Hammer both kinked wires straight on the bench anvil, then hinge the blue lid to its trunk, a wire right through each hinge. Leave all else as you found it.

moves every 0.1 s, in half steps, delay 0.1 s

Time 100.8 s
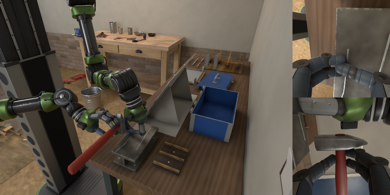C530 R470605373587496451501400510014t500483645i512514646m488514646e338584385 L481624392478597509585523452000t500499624i512498628m488498628e436587467

R467388506490498481500m500479491 Lt500494496i500508496
R465462528497500495500 Lm500507496
R475534534504502507500 Lt500494497i500508497
R488542525 Lt500496498i500506498m500505497
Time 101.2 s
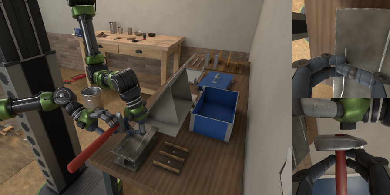C530 R468600374587492452498401511014t500483645i512514645m488514646e335583383 L482624392479597509585523452000t500500624i512498628m488498628e436587467

Lt500499500i500503500m500503499
R498506505 Lt500502502i500501501m500500501
Lt500504503i500499502m500499502
R499500503 Lt500504503i500498502m500498502
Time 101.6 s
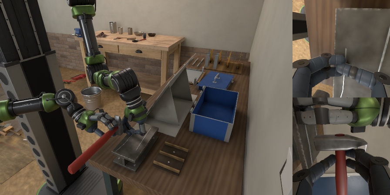C530 R466606377587496451501400509014t500483645i512514645m488514646e336583381 L482624392478597509585523452000t500501625i512498628m488497629e436587467

Lm500498501
L497506504t500505503i500497502m500497501
L497502504t500509503i500493502m500494501
L499498503t500514503i500488502m500490501
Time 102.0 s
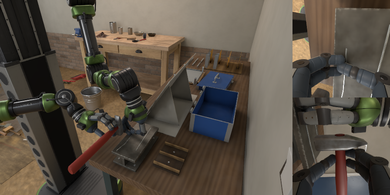C530 R466606377587496451501400509014t500483645i512514645m488514646e336583381 L482624392478597509585523452000t500502625i512497629m488496630e436587467

Lt500515503i500487502m500489501
Lt500514505
Lt500511505i500496500
Lt500510506i500499500m500499500
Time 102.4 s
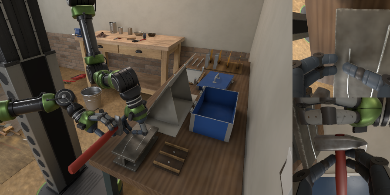C530 R466606377587496451501400509014t500483645i512514645m488514646e336583381 L482623392478597509585523452009t500512625i512485631m488485631e436587467

Lt500509506i500501500
Lt500509507m500501500
Lt500509507
Lt500509507
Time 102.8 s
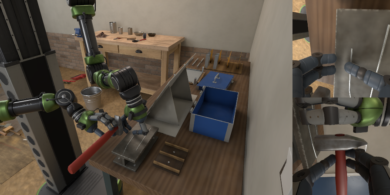C530 R466606377587496451501400509014t500483645i512514645m488514646e336583381 L482623392479597509585523452012t500514627i512484631m488484631e436587467

R494490492499502498500 Lt500509507i500501500m500501500
R476476477499508498500 Lt500510507
R458464459498516496500
R444464446498520496500
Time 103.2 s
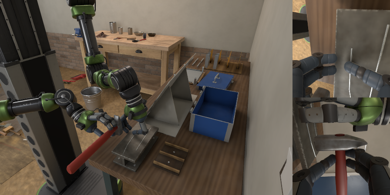C530 R465605376586496450501400510014t500483645i512514645m488514646e335583381 L482622392479597509585523452011t500514629i512485631m488485631e436587467

R435472438497522495500 L499506503t500511507
R432480432497520495500 L499494503t500512506
R429488431497518495500 L496484497500498496500
R429490431498518496500 L488476486496494484500
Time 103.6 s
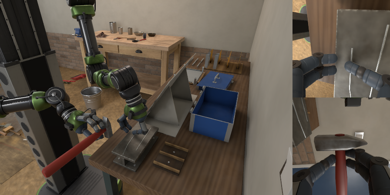C530 R456600367581493441499401511014t500483645i512514645m488514646e328579381 L482622392479597509585523452012t500515630i512485631m488486631e436587467

R429492431498518496500 L481470474490488473500
R427490432497520495500 L474464469487484464500t500500499
R436490444497518495500 L476466472486486466500t500493496
R456492465498512496500 L482476483489490476500t500491496
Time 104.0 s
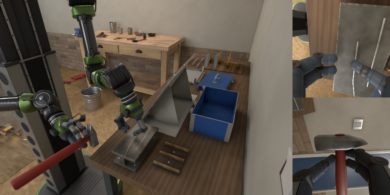C530 R445599356575491434499401511014t500483645i512514645m488514646e318575386 L480618388489599505589512456022t500525634i512485631m488486631e434587467

R477494483 L493486490t500493497
L498496496497498495500t500496498
L500498500
hold
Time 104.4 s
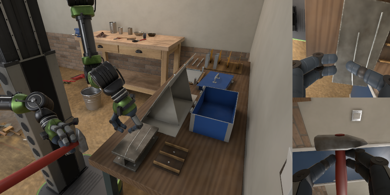C530 R440598351571490430498401512014t500483645i512514645m488514646e315572390 L478615386499600500591501459013t500516630i512485631m488486631e432588468

hold
hold
hold
R497498504
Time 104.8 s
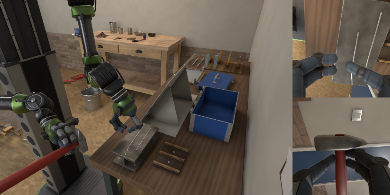C530 R440598351571490430498401512014t500483645i512514645m488514646e315572390 L478615386500600500591500459013t500515630i512485631m488486631e432588468

L497500504
hold
hold
hold
L512490484503498505500
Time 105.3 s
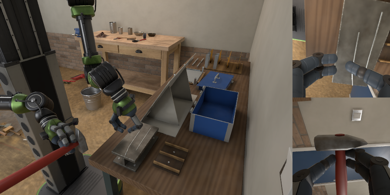C530 R440598351571490430498401512014t500483645i512514645m488514646e315572390 L478615386500600500591500459013t500515630i512485631m488486631e431588468

L524486469505498513500
R498498501 L531504461507498517500
L530530463506498515500
L519536476
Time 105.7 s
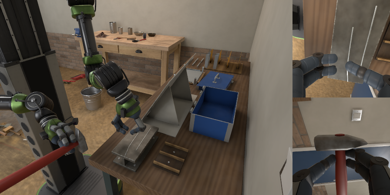C530 R440598351571490430498401512014t500483645i512514645m488514646e315572390 L481615381494600503591507460013t500515630i512485631m488486631e435586463

L509524488503500505500
L504508498
hold
hold
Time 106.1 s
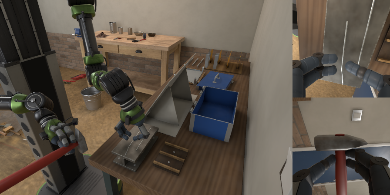C530 R439598351571490430498401512014t500483645i512514645m488514646e314572390 L483619379490599505591511460013t500515630i512485631m488486631e437584459

hold
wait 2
L499512503498498501500
L499524503497498499500
L499532503
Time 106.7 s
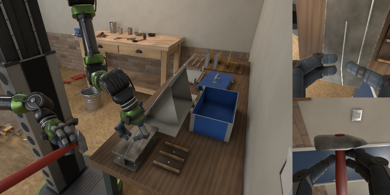C530 R440598351571490430498401512014t500483645i512514645m488514646e314572390 L483619379490599505591511460013t500515630i512485631m488486631e437584459

L499532503
L499522503
hold
Lt500502502
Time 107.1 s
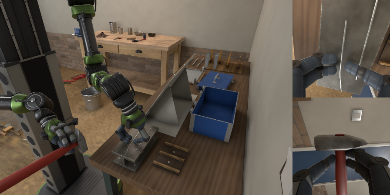C530 R440598351571490430498401512014t500483645i512514645m488514646e315572390 L484623379491600503592510461011t500514628i512485631m488486631e437585460

Rt500528486i500477489m500479490
Lt500503503
hold
Lt500499503i500505500m500504500
Lt500498503m500505500
Lt500498502i500506500m500505500
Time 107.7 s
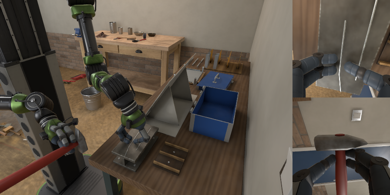C530 R439598351571490430498401512014t500483645i512514645m488514646e315572390 L484623379491600503592509461010t500513627i512486631m488486631e437585460

Lt500497502i500506500m500505500
Lt500498502i500506500m500505500
Lt500498502m500505500
L496508505t500498502
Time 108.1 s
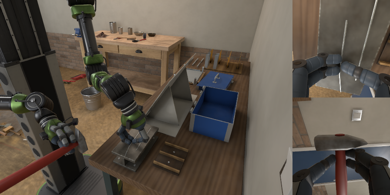C530 R439598351571490430498401512014t500483645i512514645m488514646e315572390 L484623379491600503592509461000t500508627i512493631m488492631e437585460

Lt500499500i500502499m500502499
hold
Lt500499499i500503498m500503498
Lt500499500i500503499
